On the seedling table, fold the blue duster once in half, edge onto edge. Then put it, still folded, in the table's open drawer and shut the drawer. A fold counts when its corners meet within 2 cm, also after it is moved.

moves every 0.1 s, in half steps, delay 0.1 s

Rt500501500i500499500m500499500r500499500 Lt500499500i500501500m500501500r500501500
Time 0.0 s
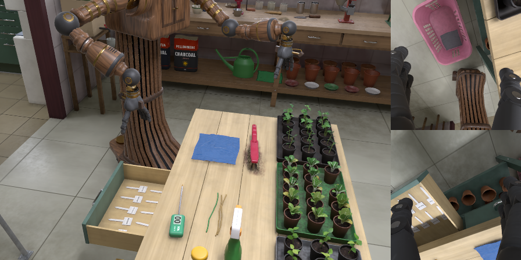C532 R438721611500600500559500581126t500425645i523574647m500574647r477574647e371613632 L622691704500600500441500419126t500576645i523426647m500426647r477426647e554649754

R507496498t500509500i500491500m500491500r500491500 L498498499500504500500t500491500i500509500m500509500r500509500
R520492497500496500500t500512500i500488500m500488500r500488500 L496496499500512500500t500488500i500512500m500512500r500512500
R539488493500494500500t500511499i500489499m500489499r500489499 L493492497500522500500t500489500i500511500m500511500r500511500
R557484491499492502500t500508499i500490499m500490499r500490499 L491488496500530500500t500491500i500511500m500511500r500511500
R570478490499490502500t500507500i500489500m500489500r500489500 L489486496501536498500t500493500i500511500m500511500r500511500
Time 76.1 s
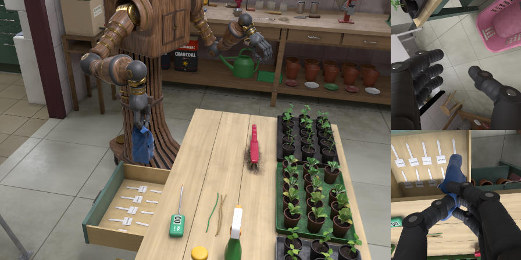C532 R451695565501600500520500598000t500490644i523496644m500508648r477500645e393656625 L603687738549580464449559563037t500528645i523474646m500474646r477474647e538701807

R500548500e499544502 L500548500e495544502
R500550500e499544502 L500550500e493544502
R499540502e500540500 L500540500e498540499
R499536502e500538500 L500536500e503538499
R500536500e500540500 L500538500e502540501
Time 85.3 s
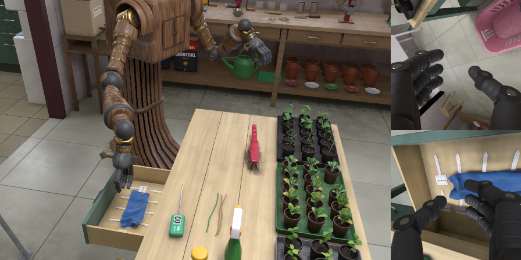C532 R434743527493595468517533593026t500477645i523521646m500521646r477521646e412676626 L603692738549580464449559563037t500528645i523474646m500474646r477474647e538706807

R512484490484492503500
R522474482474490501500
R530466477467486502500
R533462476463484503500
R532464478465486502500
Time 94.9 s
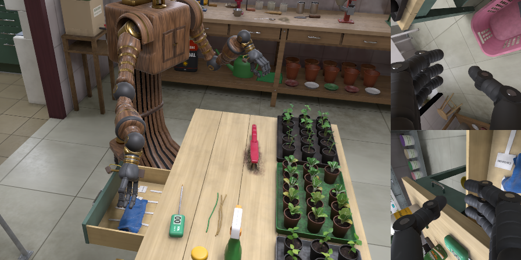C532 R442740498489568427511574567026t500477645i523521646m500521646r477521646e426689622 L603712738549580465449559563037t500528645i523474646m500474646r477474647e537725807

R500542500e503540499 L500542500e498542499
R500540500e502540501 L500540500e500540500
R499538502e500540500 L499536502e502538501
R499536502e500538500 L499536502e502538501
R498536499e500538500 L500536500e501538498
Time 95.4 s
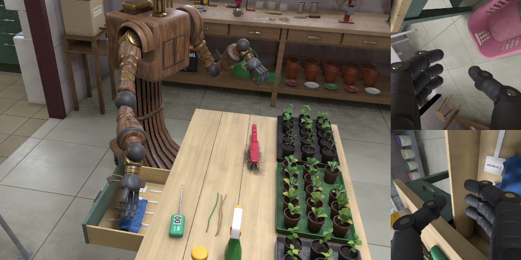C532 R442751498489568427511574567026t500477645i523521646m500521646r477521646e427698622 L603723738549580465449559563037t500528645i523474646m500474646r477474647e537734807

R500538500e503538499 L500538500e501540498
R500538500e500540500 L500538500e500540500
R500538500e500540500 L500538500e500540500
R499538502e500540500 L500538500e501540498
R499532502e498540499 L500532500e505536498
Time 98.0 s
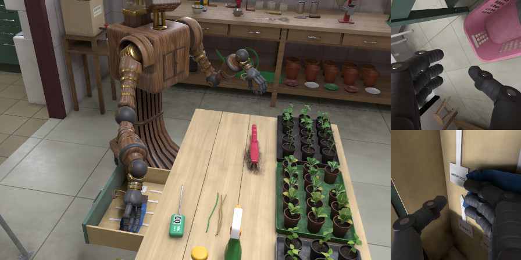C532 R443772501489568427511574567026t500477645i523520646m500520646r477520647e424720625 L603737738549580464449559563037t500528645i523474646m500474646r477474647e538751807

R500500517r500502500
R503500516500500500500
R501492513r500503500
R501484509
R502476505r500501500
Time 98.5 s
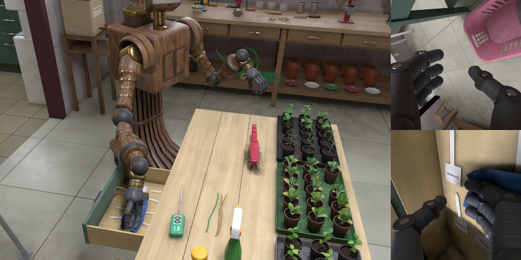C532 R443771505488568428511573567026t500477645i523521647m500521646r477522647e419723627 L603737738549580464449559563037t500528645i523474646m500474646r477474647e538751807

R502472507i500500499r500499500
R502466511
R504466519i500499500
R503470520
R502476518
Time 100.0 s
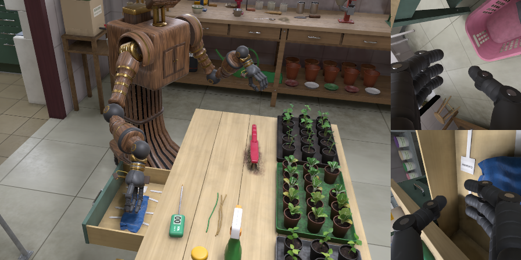C532 R445753511488568427511574567026t500477645i523521647m500521646r477521647e410715628 L603729738549580464449559563037t500528645i523474646m500474646r477474647e539744806

R500452500e498458499 L500452500e505456498
R500458500e500460500 L500456500e503458499
R500460500e500460500 L499460502e500460500
R499464502e500462500 L499464502e497462501
R499464502e500462500 L500464500e497462501
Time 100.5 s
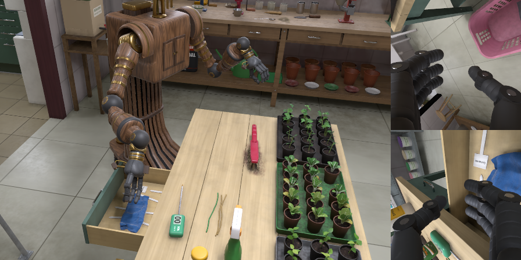C532 R445742511488568428511574567026t500477645i523521647m500521646r477521647e410706628 L603718738549580464449559563037t500528645i523474646m500474646r477474647e539735806

R500462500e500460500 L500462500e500460500
R500458500e500460500 L500458500e500460500
R500458500e500460500 L500458500e500460500
R498460499e500460500 L500460500e500460500
R500462500e500460500 L499462502e500460500
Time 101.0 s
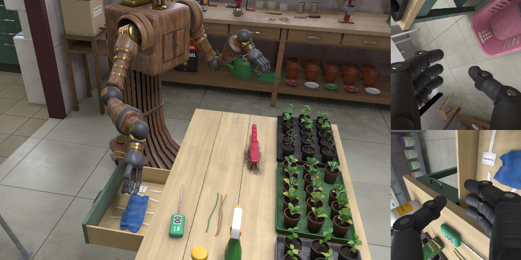C532 R445730511488568428511574567026t500477645i523521647m500521646r477521647e410693628 L603706738549580464449559563037t500528645i523474646m500474646r477474647e539721806

R500462500e500462500 L499464502e497462501
R500470500e502464501 L500470500e492464503
R499482502e503476503 L500482500e492476503
hold
R500500500
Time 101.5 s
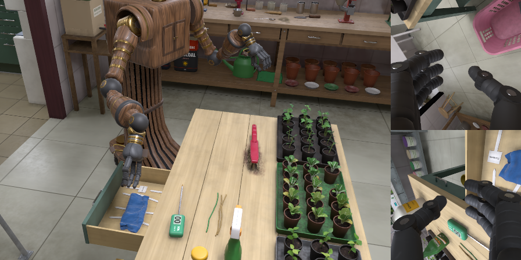C532 R445723511488568428511573567026t500477645i523521647m500521646r477521647e410685628 L603700738549580464449559563037t500528645i523474646m500474646r477474647e538714807

hold
hold
hold
R498492499 L499494502
R500482500e500482500 L500482500e500484500
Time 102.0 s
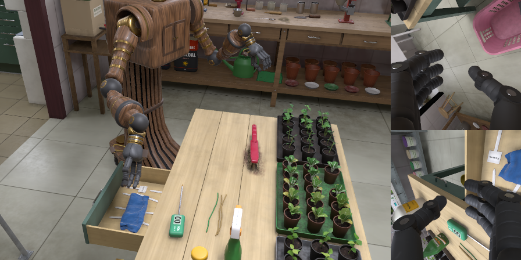C532 R445723511488568428511574567026t500477645i523521647m500521646r477521647e410685628 L603700738549580464449559563037t500528645i523474646m500474646r477474647e538714807

R500468500e500468500 L500470500e498468499
R499464502e500462500 L500464500e496462500
R499472502e500470500 L497472501e498470499
R500486500e500486500 L497484501e500486500
R500496500 L500496500
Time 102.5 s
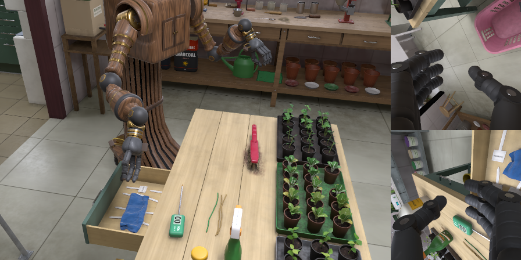C532 R445716511488568427511574567026t500477645i523521647m500521646r477521647e410678628 L603692738549580464449559563037t500528645i523474646m500474646r477474647e538706807

hold
hold
hold
R491502512506500500500
R481508523513500500500
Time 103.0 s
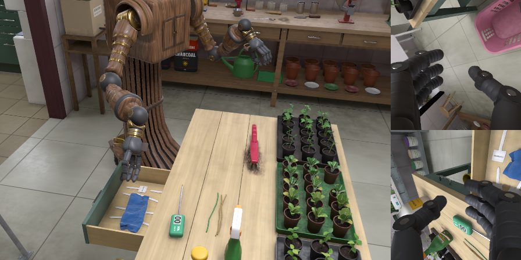C532 R444716512488569429511572568026t500477645i523521647m500521646r477521647e409678628 L603692738549580464449559563037t500528645i523474646m500474646r477474647e538707807

R468516539522502500500
R458522555529502498500
R449526566536502496500
R443530572541504498500
R439532575543504499500
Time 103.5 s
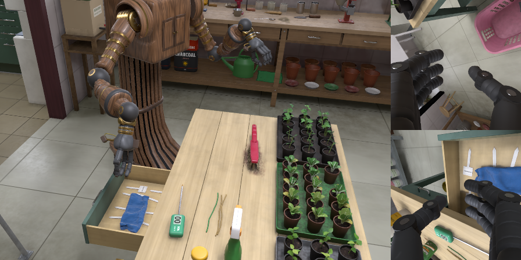C532 R434722525487584448513554583026t500477645i523521647m500521646r477521647e397673629 L603692738549580464449559563037t500528645i523474646m500474646r477474647e538707807

R439532575544502497500
R439532575544502497500
R439532575544504497500
R439534575544504497500
R442534574542504497500
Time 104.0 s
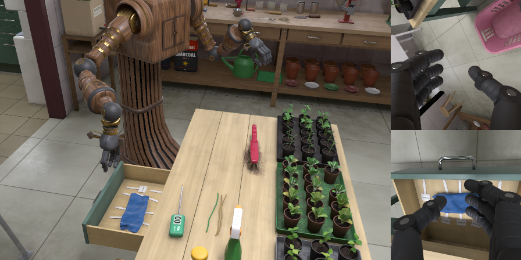C532 R417732547488598485516517597026t500477645i523521647m500521646r477521647e384662629 L603692738549580464449559563037t500528645i523474646m500474646r477474647e538707807

R447530568537502497500
R454524555532502499500
R467516541523502500500
R481510527515502499500
R489504511
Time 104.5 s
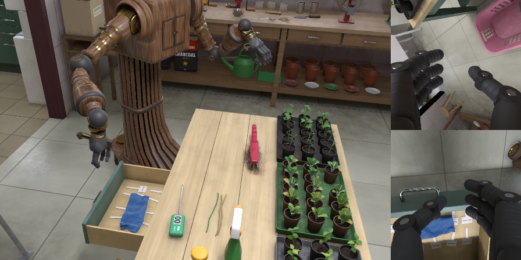C532 R405739563490598514518488598026t500477645i523521647m500521646r477521647e379658630 L603692738549580464449559563037t500528645i523474646m500474646r477474647e538707807

R497502503
hold
hold
R497510507503500497500
R492526514505500493500
R488546519500502487500
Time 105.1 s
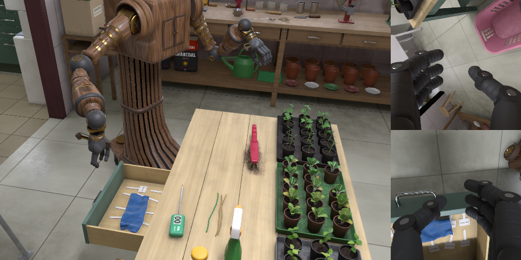C532 R405740564491598517518485597026t500477645i523521647m500521646r477521647e379659631 L603692738549580464449559563037t500528645i523474646m500474646r477474647e538707807

R488562521494502481500
R492574516486504474500
R496582509480504469500
R500582504475504469500
R502574501475504471500
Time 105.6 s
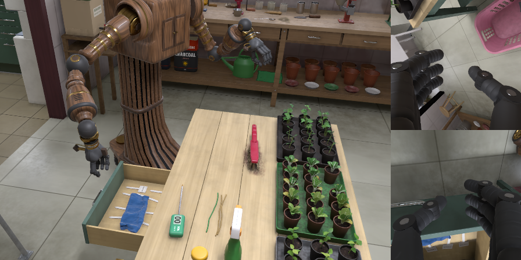C532 R403761568514599506518491598026t500477645i523521647m500521646r477521647e372662637 L603692738549580464449559563037t500528645i523474646m500474646r477474647e538707807

R506554500478504479500
R515534499480504484500
R522516498485502490500
R527506497489500494500
R527502495493500497500
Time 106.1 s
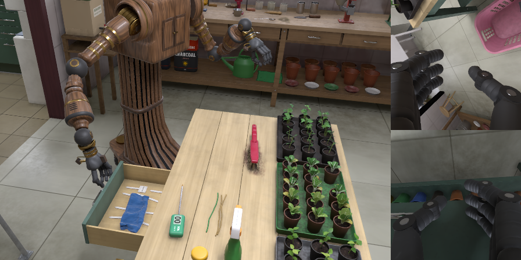C532 R407771568530595488520506598026t500477645i523521647m500521646r477521647e370667642 L603692738549580464449559563037t500528645i523474646m500474646r477474647e538707807

R526500495494500498500
R514498497
R510498497
hold
hold
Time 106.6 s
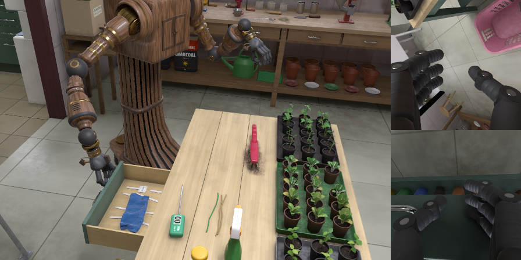C532 R410772567531594485520509598026t500477645i523521647m500521646r477521646e370668642 L603692738549580464449559563037t500528645i523474646m500474646r477474647e538707807

R518498496499502497500
R533500493498502495500
R548500490497502490500r500499501
R558498488495504490500
R568498485493504489500
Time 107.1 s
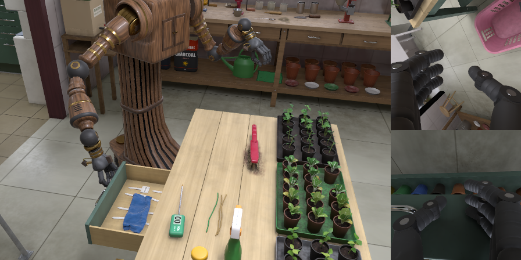C532 R415772566534593484520509597026t500477645i523521647m500521646r477521646e372671643 L603692738549580464449559563037t500528645i523474646m500474646r477474647e538707807

R575498483492502486500
R579498483493502485500
R579496483495502485500
R578496485494502487500
R578494485492502486500
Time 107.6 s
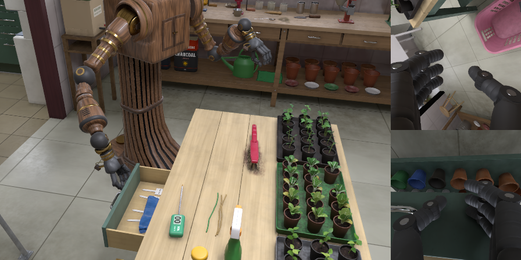C532 R432773563543588479522512597026t500477645i523521647m500521646r477522647e380680644 L603692738549580464449559563037t500528645i523474646m500474646r477474647e538707807

R578494485493502485500
R579492483493502485500
R579492483493502485500
R579492483495502485500r500498499
R580492485494502487500
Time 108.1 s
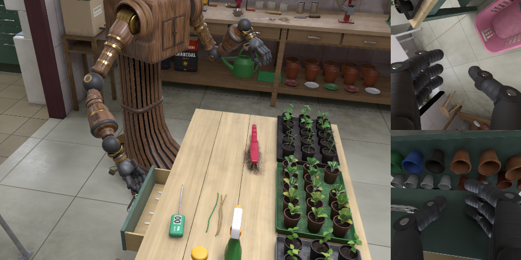C532 R450773559553581474523515596026t500477645i523521647m500521646r477522647e390688644 L603692738549580464449559563037t500528645i523474646m500474646r477474647e538707807

R578492485496502488500
R575492483497502490500
R570490486
R560490488
R554490488
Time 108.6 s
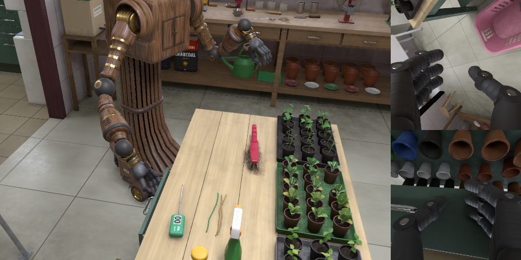C532 R466773556557577472524517596026t500477645i523521647m500521646r477521646e402693644 L603692737549580464449559563037t500528645i523474646m500474646r477474647e538707807

R544492491
R537492493
R526492493r500499501
R519492494
hold
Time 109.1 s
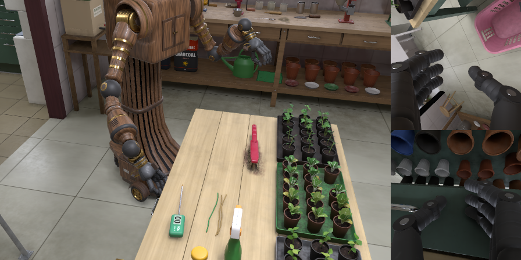C532 R472773555557577472524517596026t500477645i523521647m500521646r477521646e406694643 L603692738549580464449559563037t500528645i523474646m500474646r477474647e538707807

Rr500499501
hold
R519492496
R521492495r500499501
R524492494
R524492494
R524492494r500500501
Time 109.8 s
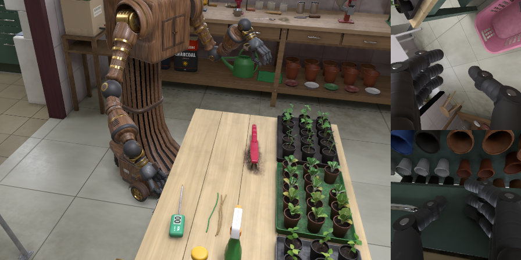C532 R473773555557577472524517596026t500477645i523521647m500521646r477520647e407694643 L603692738549580464449559563037t500528645i523474646m500474646r477474647e538707807

R524494494
R524494494
R524494494
R524494494
R524494494
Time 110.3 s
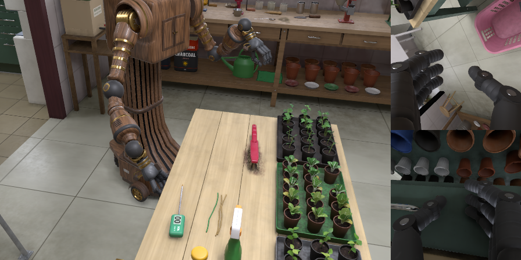C532 R476773554558577472524517596026t500477645i523521647m500521646r477521647e410694642 L603692738549580464449559563037t500528645i523474646m500474646r477474647e538707807

R524494494
R524494494
R524494494
R524494494
R524494494r500499500
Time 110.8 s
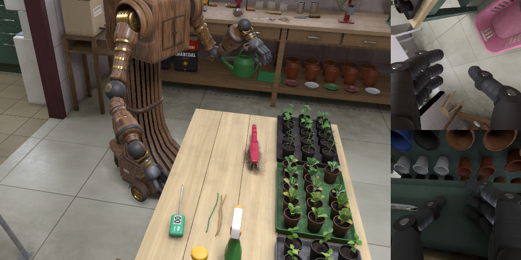C532 R478773554558577472524517596026t500477645i523521647m500521646r477521647e413694642 L603692738549580464449559563037t500528645i523474646m500474646r477474647e538707807

R526494495r500499500
R530492494r500500501
R533492491r500501501
R536492490
R502500501500500500500
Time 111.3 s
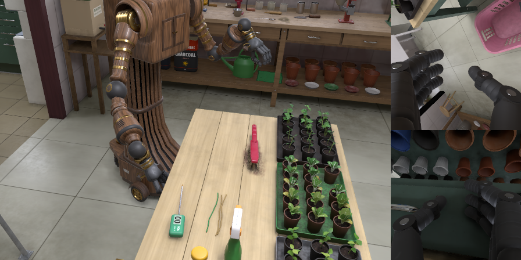C532 R479773554557577473523516596026t500477645i523521647m500521646r477520645e414694641 L602692738549580464449559563037t500528645i523474646m500474646r477474647e538707807

hold
hold
hold
hold
R504498500
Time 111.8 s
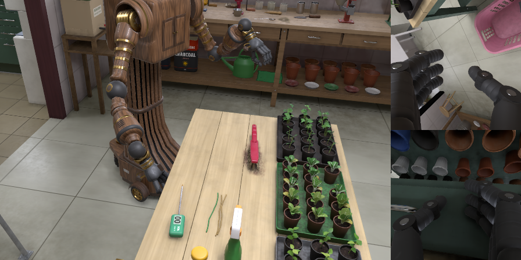C532 R478773554557577473523517596026t500477645i523521647m500521646r477520646e413694642 L603692738549580464449559562037t500528645i523474646m500474646r477474647e538707807

R497496501
R483492504
R459486508
R436480512
R424476514
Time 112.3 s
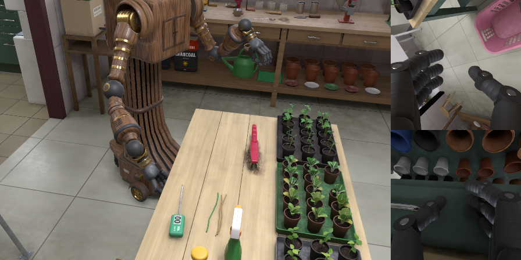C532 R472771555557577473523517596026t500477645i523521647m500521646r477521647e403693643 L603693738549580464449559563037t500528645i523474646m500474646r477474647e538707807

R423476516
R435480514
R453484510
R472490506
R487496501
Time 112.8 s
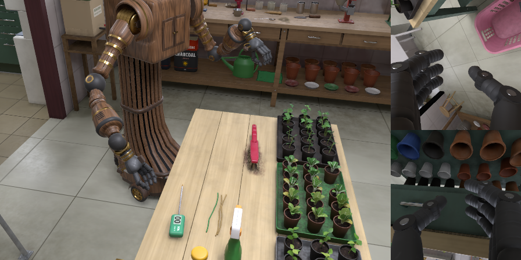C532 R455766558557577473524517596026t500477645i523521647m500521646r477521647e386685644 L603692738549580464449559563037t500528645i523474646m500474646r477474647e538707807

hold
hold
hold
hold
hold
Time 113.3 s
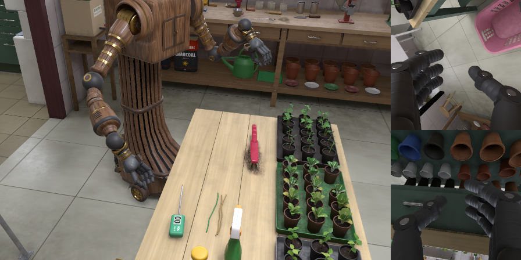C532 R455766558557577473523516596026t500477645i523521647m500521646r477521647e386685644 L603692738549580464449559563037t500528645i523474646m500474646r477474647e538707807

hold
hold
hold
hold
hold
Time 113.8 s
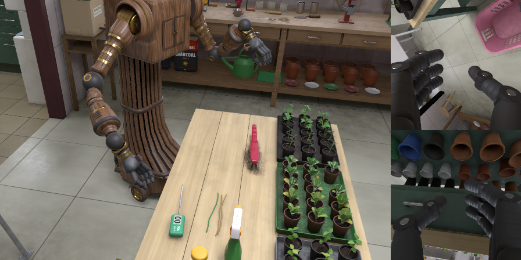C532 R455766558557577473523516596026t500477645i523521647m500521646r477521647e386685644 L603692738549580464449559563037t500528645i523474646m500474646r477474647e538707807

done
